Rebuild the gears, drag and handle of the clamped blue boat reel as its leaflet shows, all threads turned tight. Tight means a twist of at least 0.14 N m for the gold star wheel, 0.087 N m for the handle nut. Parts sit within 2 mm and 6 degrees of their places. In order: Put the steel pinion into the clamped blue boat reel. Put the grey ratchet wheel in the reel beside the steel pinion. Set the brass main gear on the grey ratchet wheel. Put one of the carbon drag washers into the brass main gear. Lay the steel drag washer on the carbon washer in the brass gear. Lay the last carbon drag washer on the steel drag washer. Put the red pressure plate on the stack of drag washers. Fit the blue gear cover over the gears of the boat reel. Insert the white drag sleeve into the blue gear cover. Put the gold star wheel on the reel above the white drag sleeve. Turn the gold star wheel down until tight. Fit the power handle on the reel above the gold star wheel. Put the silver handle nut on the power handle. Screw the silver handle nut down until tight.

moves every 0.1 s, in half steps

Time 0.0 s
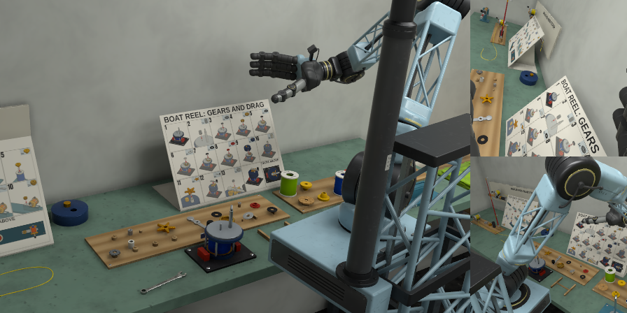C523 R534634707407514467464470588152t500408676i530590678m500590678r470590678e634554645

hold
B496500500
B486500500
B472500500
B459500501
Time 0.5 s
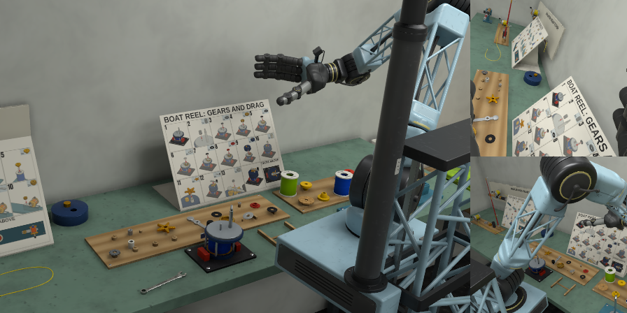C523 R539634701407514466464470588152t500408676i530590678m500590678r470590678e638554641

B449500501
B443500501
B439500501
B440500501
B444500501
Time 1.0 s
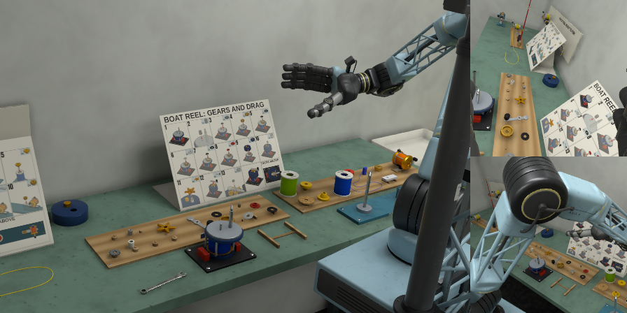C523 R559634677407514466464470588152t500408676i530590678m500590678r470590678e658554618

B451500501
B462500501
B475500500
B488500500
hold
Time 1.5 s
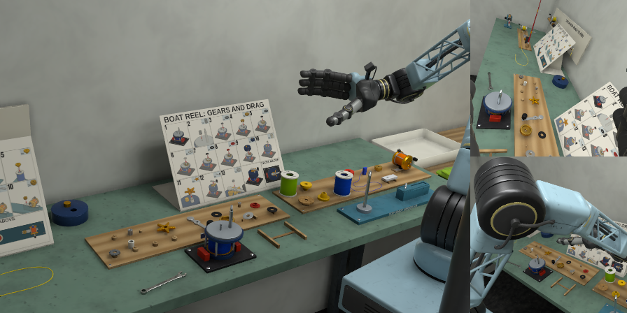C523 R569634665407514466464470588152t500408676i530590678m500590678r470590678e669554605

hold
hold
hold
hold
hold
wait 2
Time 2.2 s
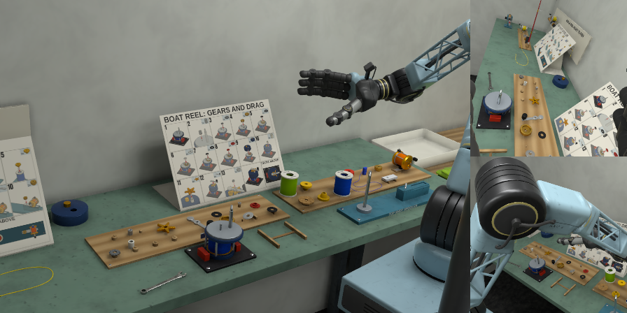C523 R569634666407514466464470588152t500408676i530590678m500590678r470590678e669554605

Re503496506
R500502500e505492510
Re505490513
Re505490513
Re506486514
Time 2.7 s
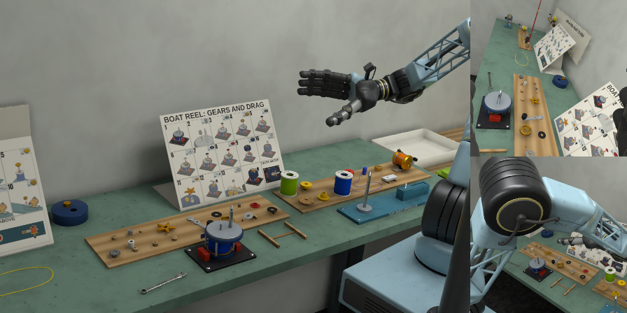C523 R568634666407514466464470588152t500408676i530590678m500590678r470590678e670553607

Re506484517
Re508484518
Re509482519
Re509482522
Re508480524
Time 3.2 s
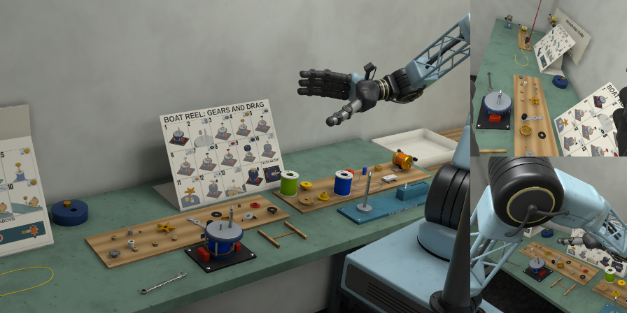C523 R569634666407513466464470588152t500408676i530590678m500590678r470590678e673548612

Re508480524
Re508480524
Re508482524
Re508482524
Re508482524
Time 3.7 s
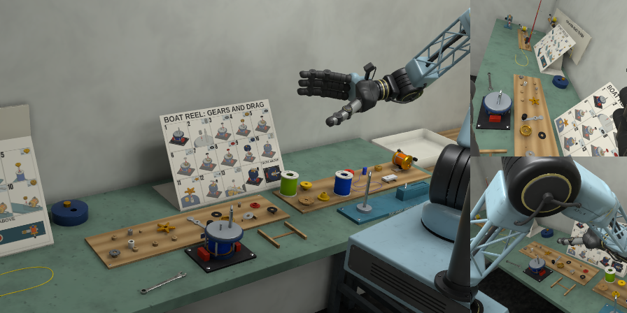C523 R569634666407513466464470588152t500408676i530590678m500590678r470590678e675543619

Re508482524
Re506482522
Re506484522
Re506484522
Re505484524
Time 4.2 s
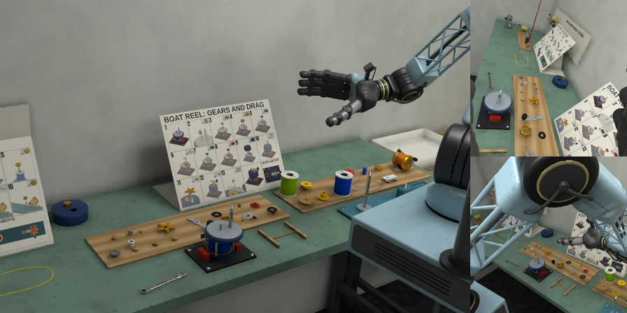C523 R569634666407513466464470588152t500408676i530590678m500590678r470590678e677539626

Re504484523
Re504486520
Re503488517
Re503490514
Re502490510
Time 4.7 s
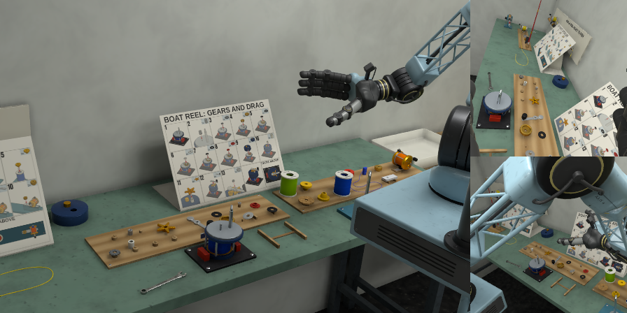C523 R569635666407513466464470588152t500408676i530590678m500590678r470590678e679536631

Re502492507
Re500494506
hold
hold
hold
hold
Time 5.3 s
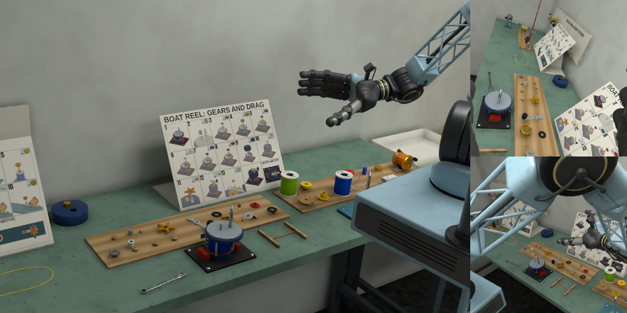C523 R569635666407514466463470588152t500408676i530590678m500590678r470590678e679535633

hold
R500498500i500506497r500506497
Ri500517492r500517492
Ri500522488r500522488
Ri500522487r500522487
Ri500518488r500518488
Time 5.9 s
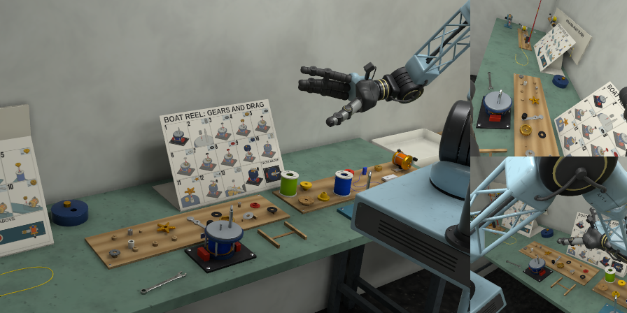C523 R569634666407514466464470588152t500407676i530614666m500590678r470614666e679535633

Ri500514489r500514489
hold
hold
R483502489497510494500t500502500m500499500
R464508477492520488500t500505500m500495500
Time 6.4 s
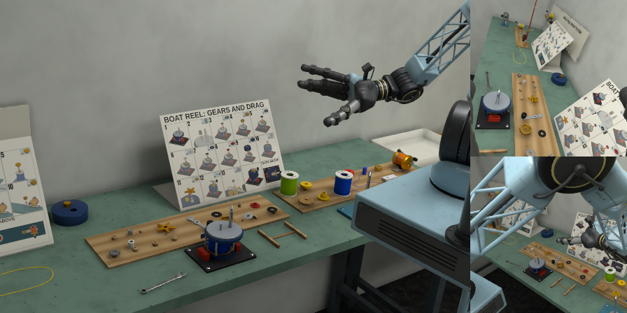C523 R566635665406516470467472590152t500408676i530625657m500589678r470625657e678534632

R445512465488530481500t500508500m500492500
R435516459486538476500t500510500m500490500
R435516459485538475500t500511500m500490500
R439514460486534476500t500509500m500489500e483460474
R445512465488532478500t500507499m500490499e486468479
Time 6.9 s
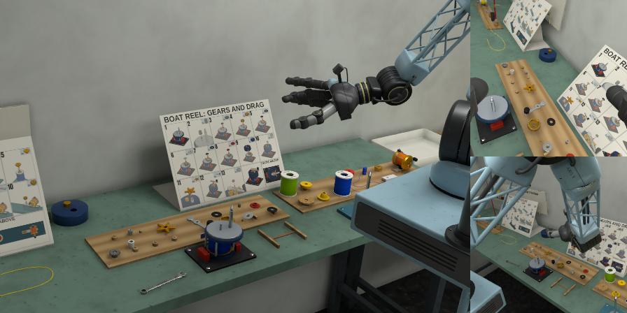C523 R551639656405531495491488599130t500422677i530625657m500575679r470625657e673522624

R455512469491528481500t500506499m500490499
R456512470492526482500t500506499m500491499
R454510471491524483500t500507500m500496500e427456479
R457510473491524483500t500508500m500496500e410450474
R458508475492524485500t500499501m500494501
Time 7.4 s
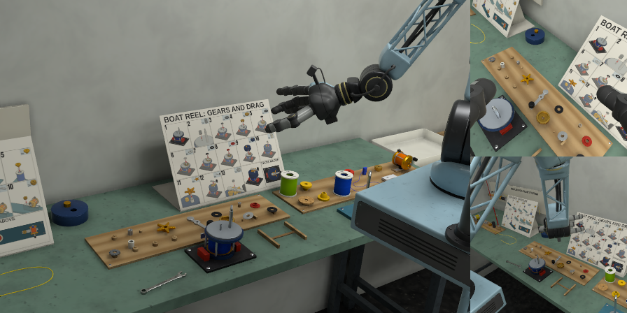C523 R538643648413548515516497599109t500431676i530625657m500563678r470625657e658513620

R461510475492522485500t500510502i500495504m500476500r500495504
R461508477492522485500t500499500i500500501m500500501r500500501
R461508480494522486500t500503499m500505500e419466466
R465506479492520488500t500503499m500510500
R471508481492518488500t500502499m500505499
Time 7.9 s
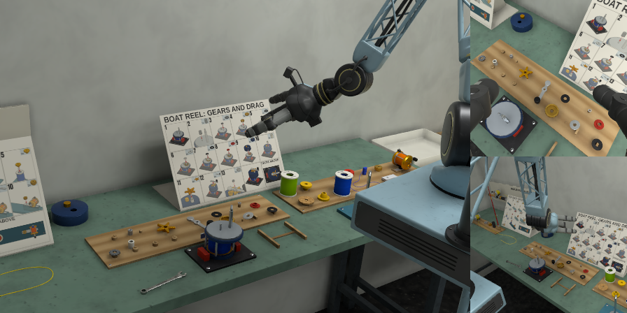C523 R528646642424559527534501594103t500434676i530624657m500560679r470624657e636503611

R470506483494518489500i500501499r500501499
R468506481494516489500
R478506488497512492500e438482461
R488504492498508493500e446484464
R490502493498506496500e455486463
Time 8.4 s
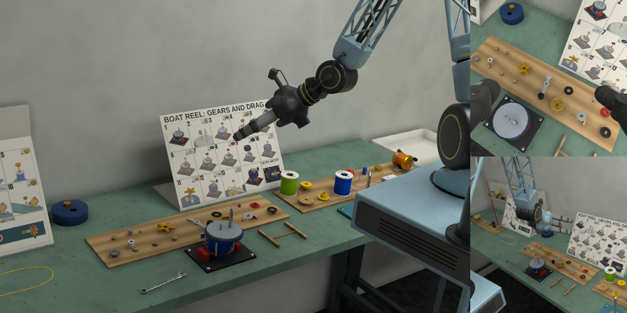C523 R523647639432565532544502590103t500435676i530625657m500562678r470625657e619498602

R488502495498506496500e455488461
R490502493498504496500e453488459
R490502493498506496500e453488459
R488500495498506496500e455490458
R488502495498506496500e456492459
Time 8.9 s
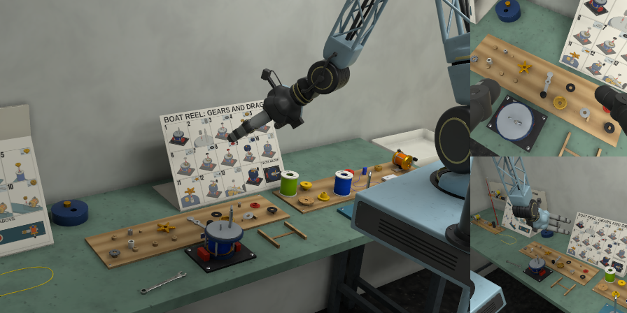C523 R520648637436568534549502587103t500435676i530625657m500562678r470625657e607495592

R490502493498506496500e456494459
R491502495498506496500e459494459
R491500495498506496500e463494457
R490502493497506494500e463496460
R490504493497506494500e463498460
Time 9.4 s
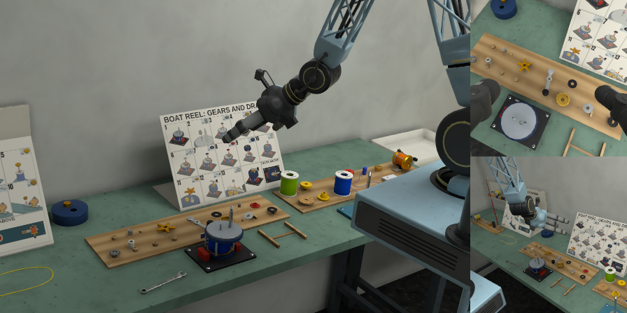C523 R517649636440572536554503584103t500435676i530625657m500562678r470625657e596494581

R488504495498506496500e465500462
R488502495498506496500e466500460
R487502493498506496500e465500459
R487502493498508496500e464502456
R487502493500508494500e466502457
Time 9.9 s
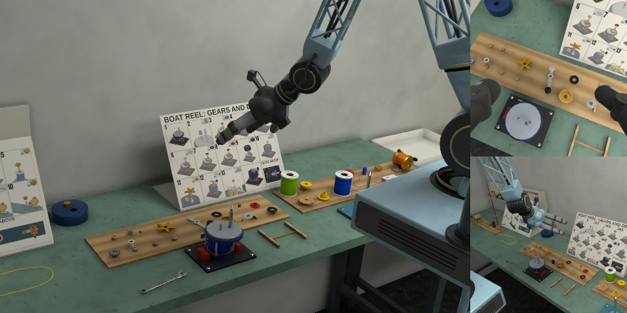C523 R514649634445574538559502581103t500435676i530625657m500562678r470625657e587494571

R487502491498508493500e469504460
R487504491497508494500e470504461
R487502493498508496500e472506463
R487502493498506496500e475506466
R487502493497506494500e475506468
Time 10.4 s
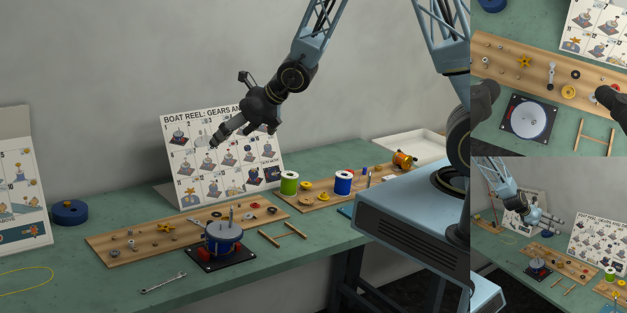C523 R511650632450577540564501577103t500435676i530625657m500562678r470625657e580495561

R487504493497508494500e476506470
R486504492498508496500e478506471
R486504492498506496500e479508472
R481504491495510493500e475510466
R468508484494518489500
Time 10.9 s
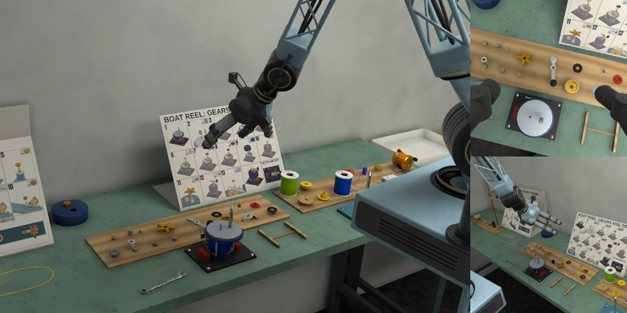C523 R506652630459582541571500571103t500435676i530625657m500562678r470625657e574498554

R457510476492522485500
R454510473492522485500
R462510479492520488500
R470508483494518489500
R483504492
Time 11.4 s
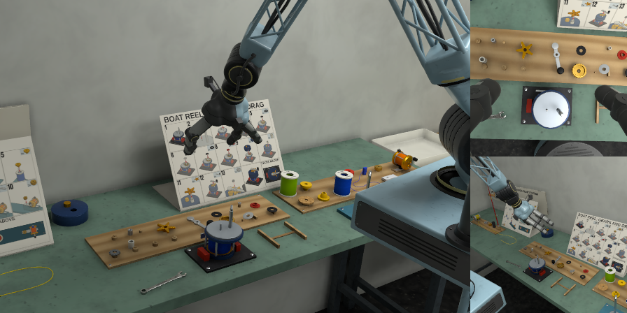C523 R497654625476588541582496557103t500435676i530625657m500562678r470625657e564503545

hold
hold
hold
R487514502500488500500t500503500m500498500e497502530
R473530502500476500500t500506500m500494500e489510553
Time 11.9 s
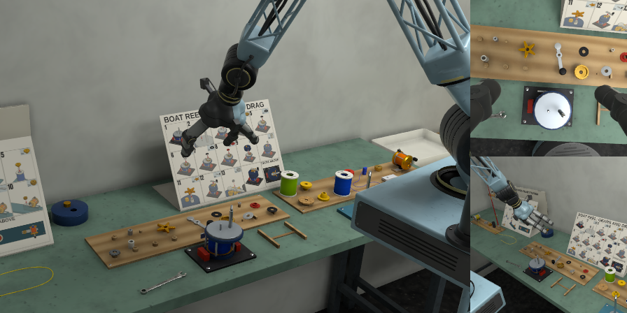C523 R494656624475588540579495561102t500436676i530625657m500561678r470625657e563503547

R462544508499468499500t500509500m500491500
R455552507499460499500t500511500m500489500
R451554509500458500500m500489499
R452554510500458500500t500506500m500488494
R452552507500456500500t500505500m500488489
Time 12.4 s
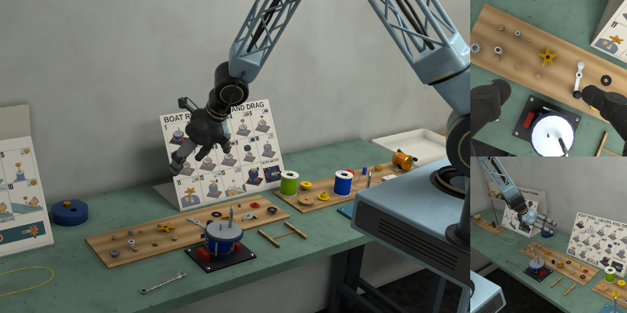C523 R482670626464589529552493585073t500447676i530625657m500544675r470625657e557511567

R454550509500458500500t500507496m500489485
R456548509500462500500t500509491m500490488
R458548507499464501500t500511486m500490492
R459546506497464500500t500511485m500490497
R461544507499464499500t500511489m500494499
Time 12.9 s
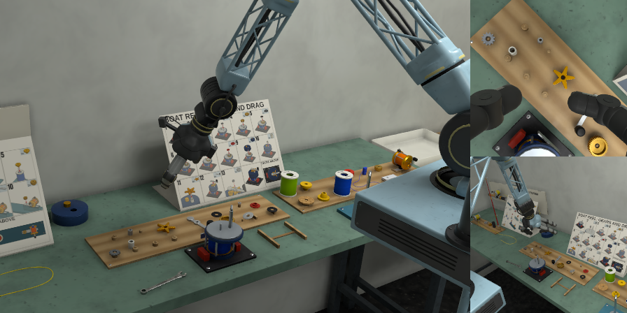C523 R470683628458589515519492598042t500463661i530625657m500528660r470625657e556522592

R462540508500466500500t500508494m500495500
R461540507499466501500t500505498
R459544509499464501500t500504500e533580620
R458548513499462501500t500504501e531596616
R454550509500462500500t500505501e530608609
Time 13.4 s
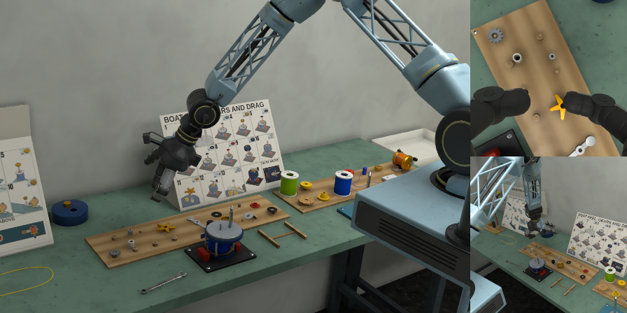C523 R458695630456590501485492599030t500471657i530625657m500524660r470625657e562542622

R452550507500462500500t500505500i500499501m500497499r500499501e525614597
R452550510499460501500t500500501i500500501m500499500r500500501e516616580
R454552509499460501500e505616562
R459552506500466500500t500500501m500501500e505614551
R466552504500472500500t500501500e503606538
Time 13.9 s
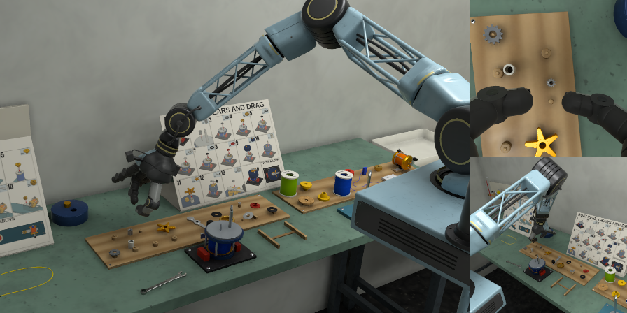C523 R446709631460591486453492588028t500472658i530623658m500523660r470623658e566572641

R477540504499480501500i500501499m500501500r500501499e499576521
R487528502499490501500i500502498r500502498e497544509
R493518502501496501500e496528504
R496518502501496501500e497522503
R496518502500496500500
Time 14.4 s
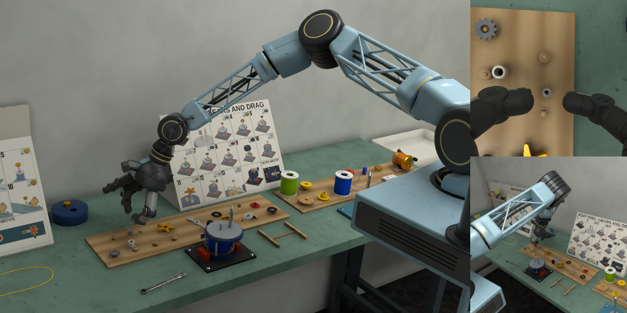C523 R443716632461590482445492583027t500473658i530623659m500524660r470623659e565586645

R497518500i500503497r500503497
R496516499500498500500
R497516500
R499518501500498500500
R500518500
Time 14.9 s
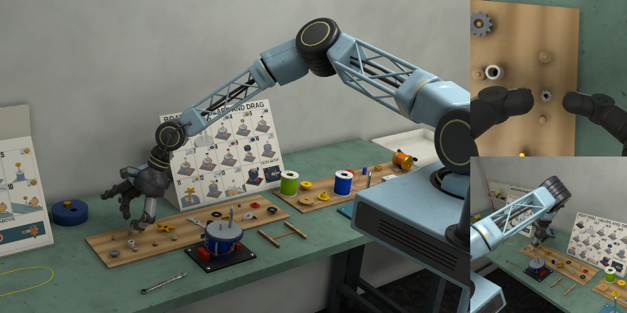C523 R443721632462590481443493582027t500473658i530622659m500524660r470622659e564591645

R500518500
R500518500
R500512500
hold
hold
hold
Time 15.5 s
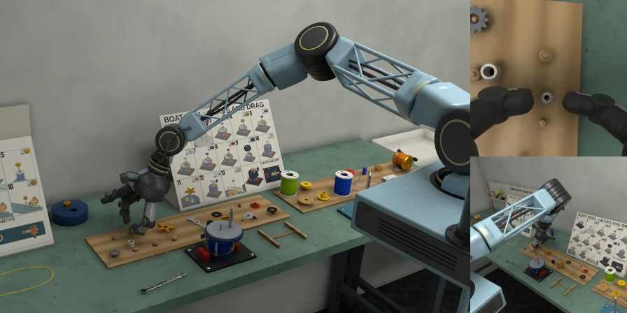C523 R443724632461590482443492582027t500473658i530622659m500524660r470622659e563594645

R499512499
R497524497
R497526497
R499522499
hold
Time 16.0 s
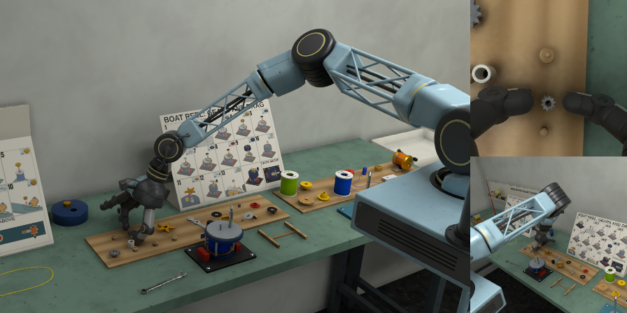C523 R442730631462590481443493582027t500474657i530622659m500524660r470622659e562598645

R500504500
Rt500501500i500502498m500498500r500502498
Rt500504500m500495500
hold
Rt500504500m500495500
Rt500503500m500495500
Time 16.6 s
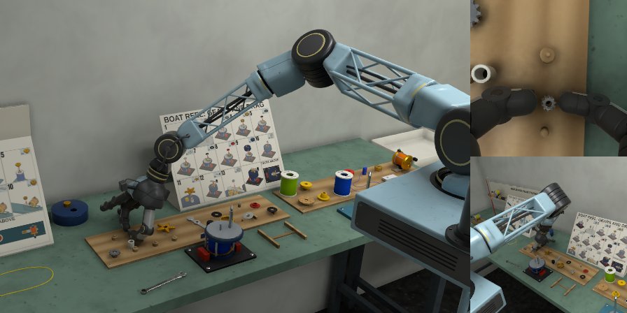C523 R442730632462590481443493582020t500477657i530621660m500520660r470621660e562599645

Rt500503500m500495500
Rt500503500m500495500
Rt500503500m500495500
Rt500504500m500495500
Rt500499500m500499500
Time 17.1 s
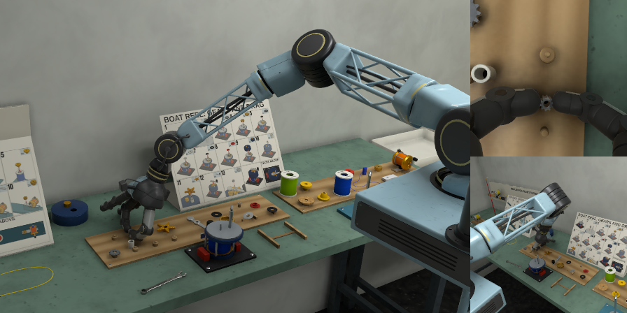C523 R442730632462590482443493582010t500480658i530621660m500513660r470621660e562599645

Rt500501499i500502498m500497498r500502498
Ri500498502m500496497r500498502
R500500500i500496504m500498498r500496504
R500492500t500502500m500497499
R501482501e501480499
